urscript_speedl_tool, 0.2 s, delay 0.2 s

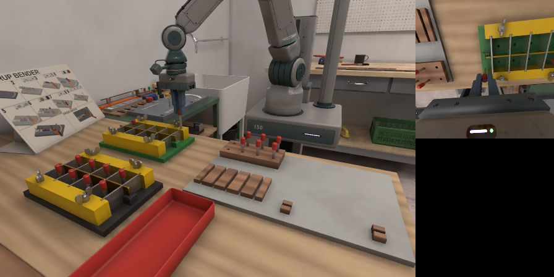R -102 228 768, 1 100 0, -88 1 47, 12. Base. Camera 371, -1 40 92, 100 3 0

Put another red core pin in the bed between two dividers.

speedl(in_tool([0.062, 0.222, -0.001, 0.00, 0.00, 0.00]), a=5)
rq_move(254)
set_base([0.000, 0.000, 0.00])
